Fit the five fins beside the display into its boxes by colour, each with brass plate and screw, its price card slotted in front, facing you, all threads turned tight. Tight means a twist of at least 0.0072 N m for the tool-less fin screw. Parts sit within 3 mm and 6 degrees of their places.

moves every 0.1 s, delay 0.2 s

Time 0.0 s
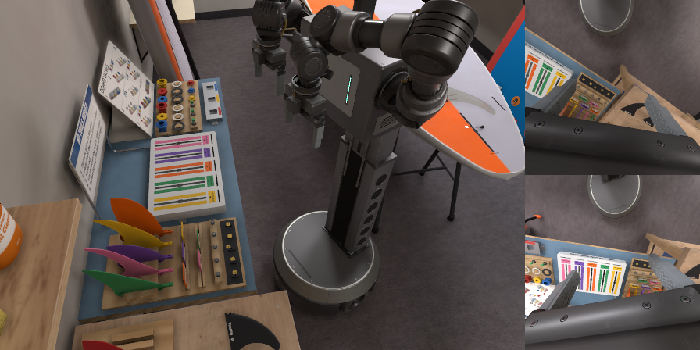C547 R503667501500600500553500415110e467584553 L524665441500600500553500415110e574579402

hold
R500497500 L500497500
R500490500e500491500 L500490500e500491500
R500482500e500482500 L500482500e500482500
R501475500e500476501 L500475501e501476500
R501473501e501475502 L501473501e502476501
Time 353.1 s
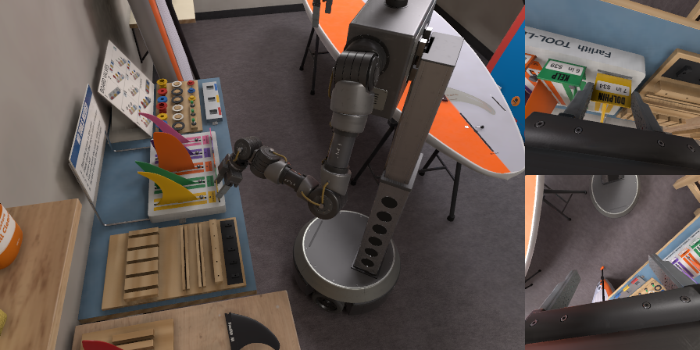C547 R550651577500600500454500411110e578568635 L456759476446583491517500401059e546724433

hold
hold
L501501500
L502502500499500501500
L501504500
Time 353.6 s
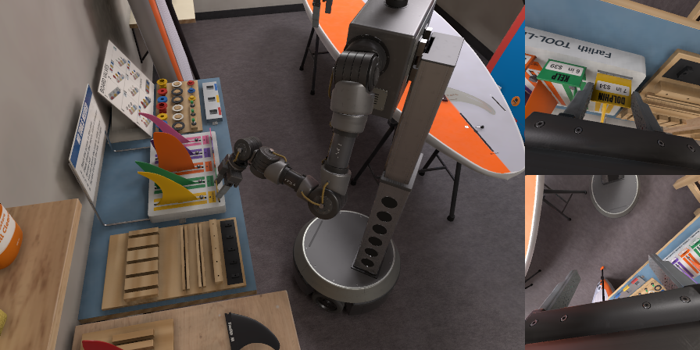C547 R550651577500600500454500411110e578568635 L455759476446583491517500401059e547724433

L500505499
L500506500e498499498
L501505501e497497496
L500505501e496497496
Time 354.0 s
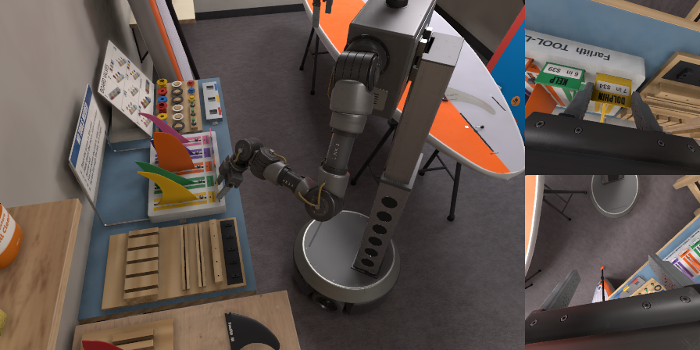C547 R550651577500600500454500411110e578568635 L456761475445583490517499401059e544721429

L500505500e497498497
L500504499e499499499
hold
L500500500
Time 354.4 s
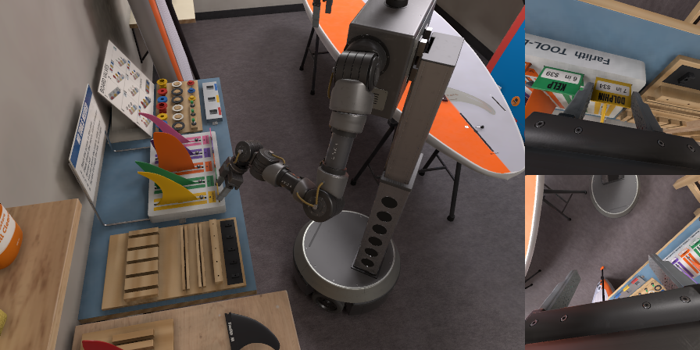C547 R550651577500600500454500411110e578568635 L456763476445583490517499401059e542720427

L500500500
hold
hold
hold
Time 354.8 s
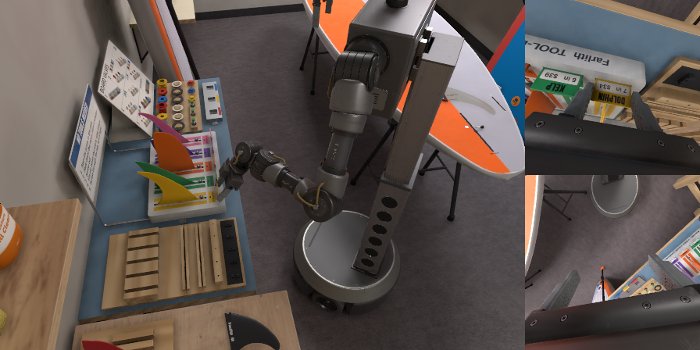C547 R550651577500600500454500411110e578568635 L456763476445583490517500401059e543720427

hold
L500500500500500500510
L500500500500500500507
hold
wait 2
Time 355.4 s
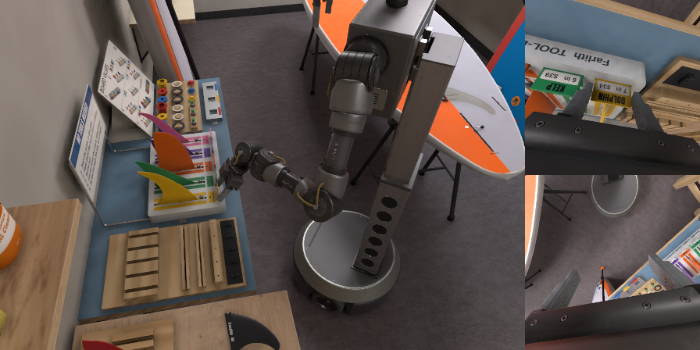C547 R550651577500600500454500411110e578568635 L456763476445583490517500401066e543720427

hold
hold
L504491501
L508482502500500500540
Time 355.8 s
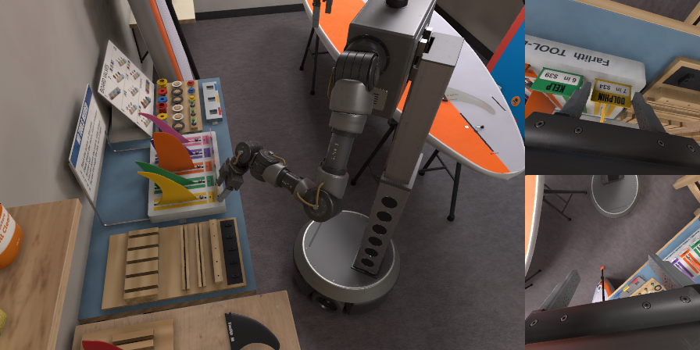C547 R550651577500600500454500411110e578568635 L456763476445583490517500401066e543720427

L513470503500499502540
L516463504499500505540e490485476
L517465506499501508540e461460453
L516476506499501510528e434438448
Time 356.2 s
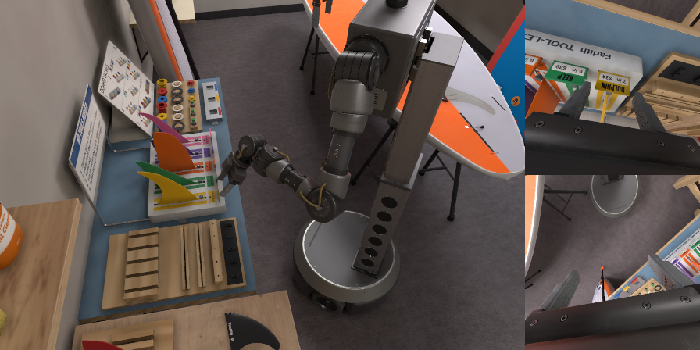C547 R550651577500600500454500411110e578568635 L461752477442581490517500401082e543718424

L515484501498500510500
L513489498498499509500
L510492500499500506500
L506495500500500503500
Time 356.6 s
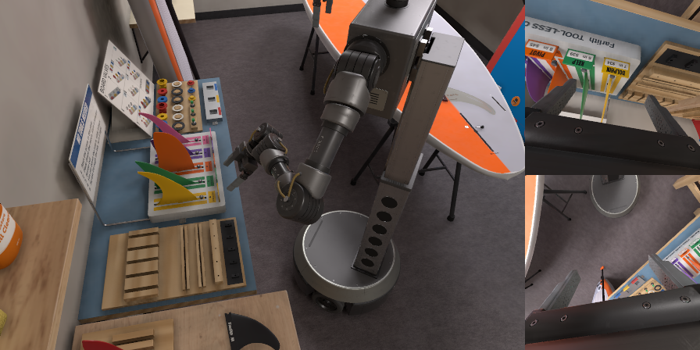C547 R550651577500600500454500411110e578568635 L467744478431572488517500401110e518696409

L504499500500500501500
L502501499
hold
hold
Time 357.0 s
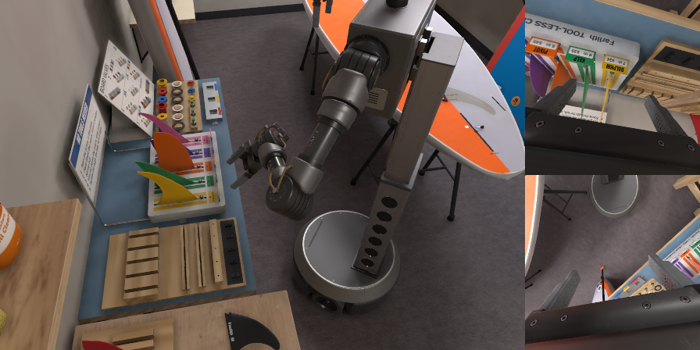C547 R550651577500600500454500411110e578568635 L468743478429569488517500401110e515694409

hold
hold
hold
hold
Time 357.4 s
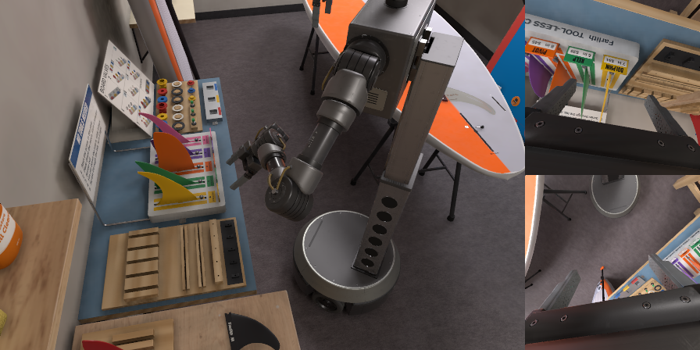C547 R550651577500600500454500411110e578568635 L468743478429570488517500401110e515694410

hold
hold
hold
hold
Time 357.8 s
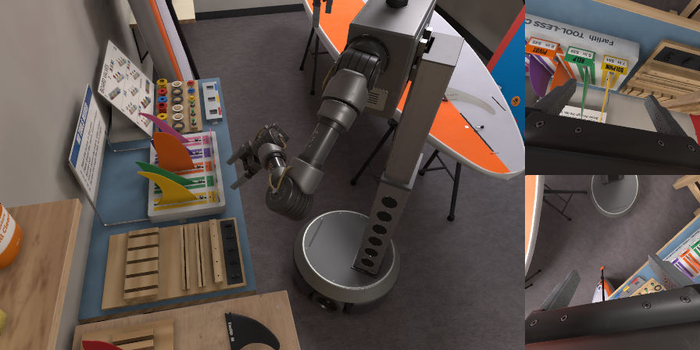C547 R550651577500600500454500411110e578568635 L468743478429570488517500401110e515694410

hold
hold
hold
hold
hold
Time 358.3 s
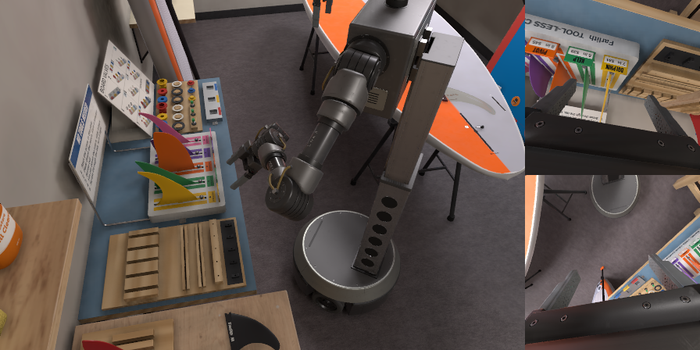C547 R550651577500600500454500411110e578568635 L468743478429570488517500401110e515694410

hold
hold
hold
hold
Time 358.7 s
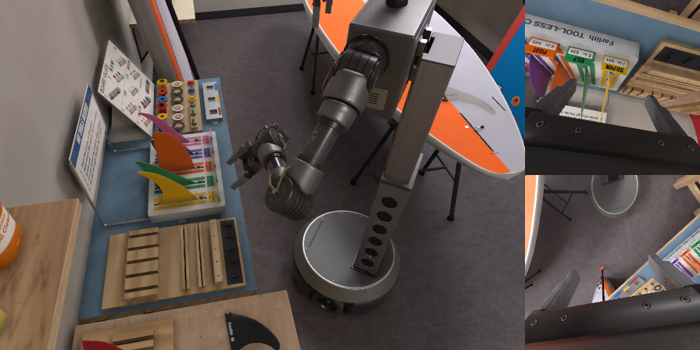C547 R550651577500600500454500411110e578568635 L468743478429570488517500401110e515694410

done
